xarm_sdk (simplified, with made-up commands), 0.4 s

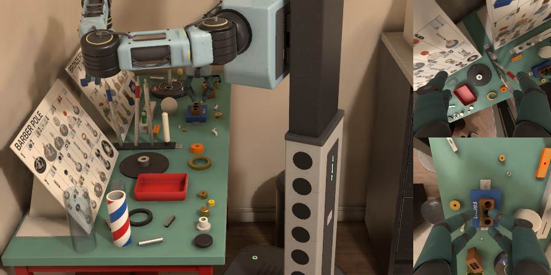R 365 -182 78, 4 2 -100, 91 42 4, 20, tips 19 -18 131, 19 18 131, -19 18 131, -19 -18 131. L 472 161 282, 0 0 -100, -10 -100 0, 112, tips 19 66 131, 19 -66 131, -19 -66 131, -19 66 131. Base. Camera -556 1457 906, 43 -77 -47, -89 -46 -5
right.set_servo_cartesian([365.1, -181.9, 77.8, 177.5, -0.1, 114.9])
right.set_gripper_position(149)
right.move_thumb(18.5, -18.1, 130.5)
right.move_index(18.6, 17.7, 130.9)
right.move_middle(-18.6, 17.8, 130.9)
right.move_ring(-18.6, -18.2, 131.0)
left.set_servo_cartesian([472.4, 161.3, 281.8, 180.0, 0.1, -5.6])
left.set_gripper_position(850)
left.move_thumb(18.6, 66.1, 131.0)
left.move_index(18.6, -66.1, 131.0)
left.move_middle(-18.6, -66.1, 131.0)
left.move_ring(-18.6, 65.9, 130.9)
base.move(0.0, 0.0, 0.0)

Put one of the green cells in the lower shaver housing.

right.set_servo_cartesian([383.6, -160.9, 82.5, 177.6, -0.2, 134.8])
right.set_gripper_position(208)
right.move_thumb(18.5, -22.1, 130.5)
right.move_index(18.6, 21.6, 130.9)
right.move_middle(-18.6, 21.8, 130.9)
right.move_ring(-18.6, -22.2, 131.0)
left.set_servo_cartesian([472.2, 161.2, 281.9, 179.9, 0.1, -5.6])
left.move_index(18.6, -66.2, 131.0)
left.move_ring(-18.6, 65.8, 130.6)
